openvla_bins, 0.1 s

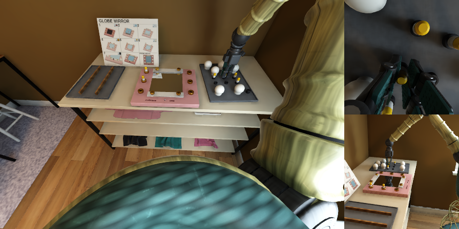R 356 -270 815, 0 61 79, 8 79 -61, 14. Base. Head -19 52. Camera 521, 0 -61 -79

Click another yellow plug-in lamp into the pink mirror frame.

128 128 128 128 128 128 0 128 128 128 128 128
